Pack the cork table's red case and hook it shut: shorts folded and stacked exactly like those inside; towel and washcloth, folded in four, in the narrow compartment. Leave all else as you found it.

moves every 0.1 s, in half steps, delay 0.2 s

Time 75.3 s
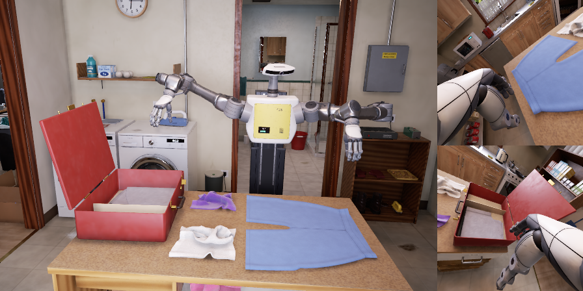C516 R428597704500600500443500418103t509490633i525612635m507613635r489613631e447553812 L654620630500600499508501600049t513482634i525417636m507416636r489416631e726581712

R518498488496500493500
R534498474492502485500
R553496459486504475500
R569494444483506464500
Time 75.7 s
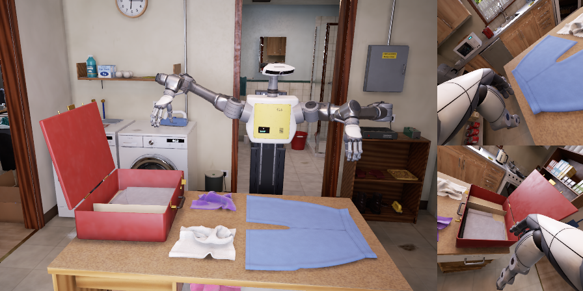C516 R430597702504600498443501418103t509490633i525612635m507613635r489613631e446553811 L654620630500600499508501600049t513482634i525417636m507416636r489416631e726581712

R587490433479508455500
R604484425480512445500
R619474421481514433500
R633464418483518420500
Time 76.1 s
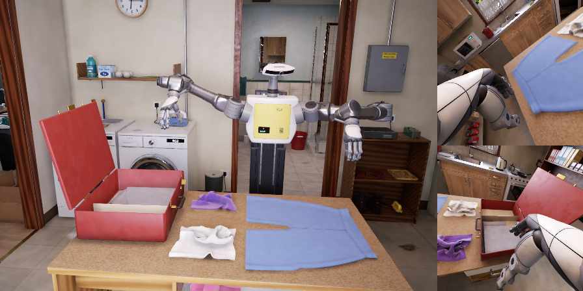C516 R450595687534593484439509421103t509490633i525612635m507613635r489613631e442554803 L654620630500600499508501600049t513482634i525417636m507416636r489416631e726581712

R639454416488522409500
R643444417497524399500
R641434419506528390500
R632428420518532383500
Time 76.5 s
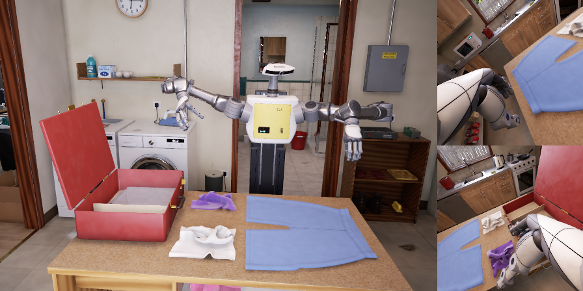C516 R475587672572563471441535427103t509490633i525612635m507613635r489613631e438555793 L654620630500600499508501600049t513482634i525417636m507416636r489416631e726581712

R621428422532534376500
R607434420546536372500
R596448417562536368500
R584468415576536368500
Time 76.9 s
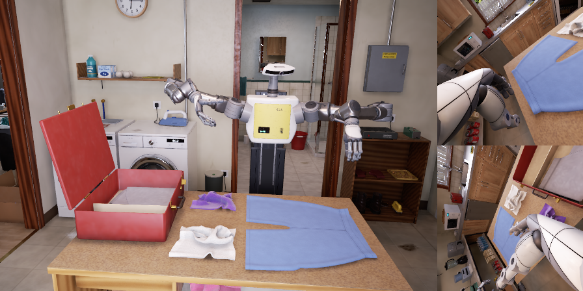C516 R505569652588491453485587453103t509490633i525612635m507613635r489613631e433558770 L654620630500600499508501600049t513482634i525417636m507416636r489416631e726581712

R572492414588536371500
R557508414592540376500
R534516416592548384500
R515522423588554394500
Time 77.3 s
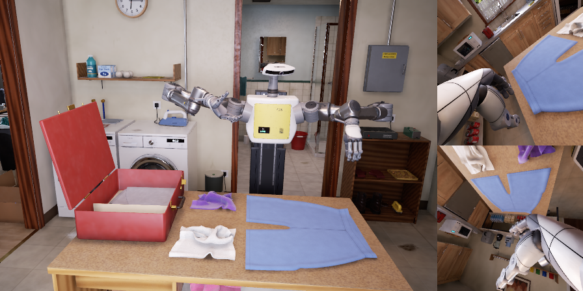C516 R517564635553464423552585496103t509490633i525612635m507613635r489613631e434562753 L654620630500600499508501600049t513482634i525417636m507416636r489416631e726581712

R506534435586558399500
R504546449585560403500
R507556467581560408500e523508438
R514562481576560413500e524504442
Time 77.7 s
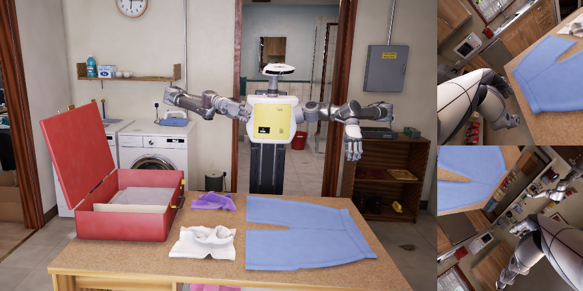C516 R518573617497509400599516499103t509490633i525612635m507613635r489613631e438566733 L654620630500600499508501600049t513482634i525417636m507416636r489416631e726581712

R518566495572562418500e526502445
R521566506568562426500e530502444
R525566515564562433500e529502448
R525564521558562441500e528502452
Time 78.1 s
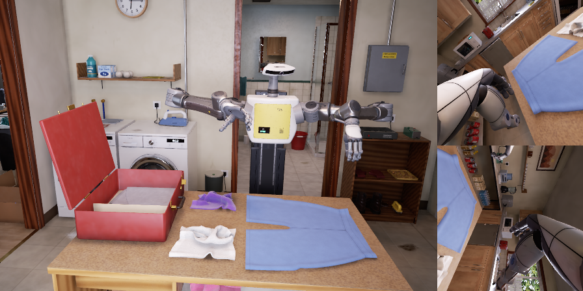C516 R520587615481559421588475460103t509490633i525612635m507613635r489613631e442566725 L654620630500600499508501600049t513482634i525417636m507416636r489416631e726581712

R525560530554560448500e529502454
R524554534547558457500e528500458
R521546535541554466500
R517540536537550473500
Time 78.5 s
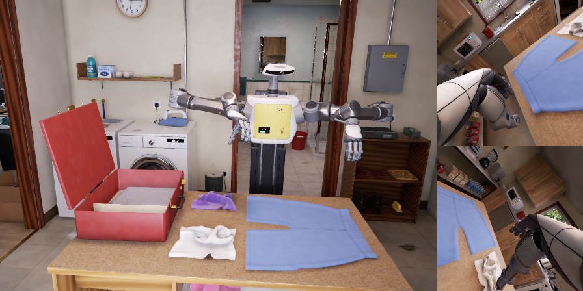C516 R526603622488593465544473414103t509490633i525612635m507613635r489613631e448567714 L654620630500600499508501600049t513482634i525417636m507416636r489416631e726581713

R515534535531546477500
R512528532525542484500
R509524527522534489500
R506518522517528492500
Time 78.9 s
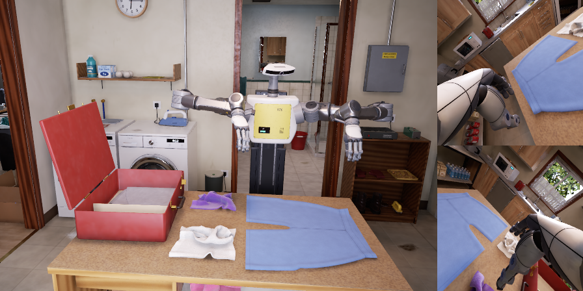C516 R530611630497599489509490401103t509490633i525612635m507613635r489613631e453567708 L654620630500600499508501600049t513482634i525417636m507416636r489416631e726581713

R505512520512522495500
R502506515507516498500
R502502509504508499500
hold
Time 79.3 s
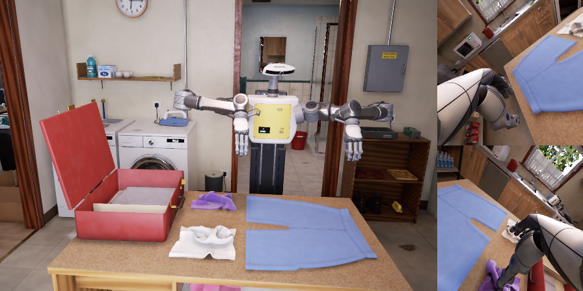C516 R531614634500600499492499400103t509490633i525612635m507613635r489613631e455567706 L654620630500600499508501600049t513482634i525417636m507416636r489416631e726581713

hold
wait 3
R497498503
R495498503
hold
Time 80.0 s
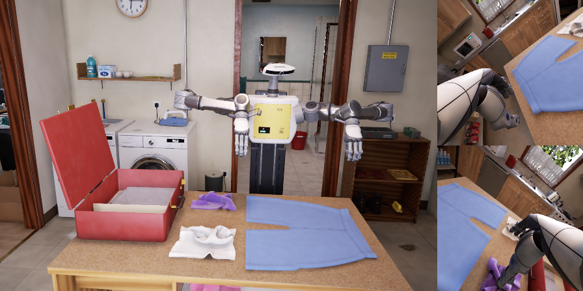C516 R532615634500600500491500400103t509490633i525612635m507613635r489613631e455567705 L654620630500600499508501600049t513482634i525417636m507416636r489416631e726581713

hold
hold
B502500500
B509500500
R499500502 B519499500
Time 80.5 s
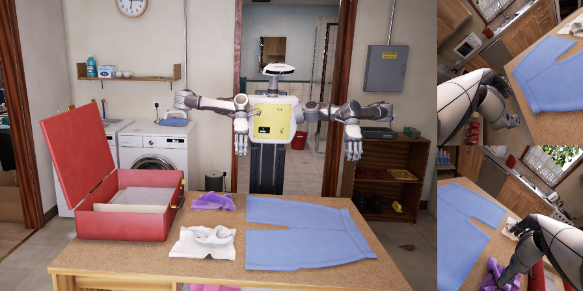C516 R531615634500600500491500400103t509490633i525612635m507613635r489613631e455567705 L654620630500600499508501600049t513482634i525417636m507416636r489416631e726581712

B528498499
B536498499
B544498499
B549498499
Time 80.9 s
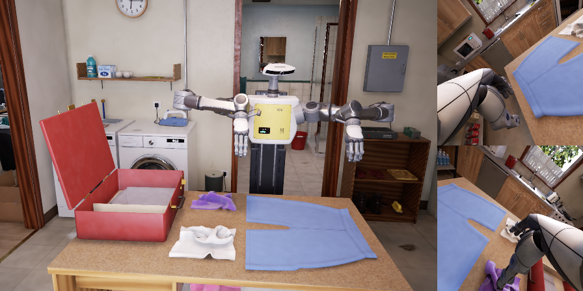C516 R530614628500600500491500400103t509490633i525612635m507613635r489613631e454567699 L653619624500600499508501600049t513482634i525417636m507416636r489416631e725581706

B553497498
B555497498
B556497498
B554497499
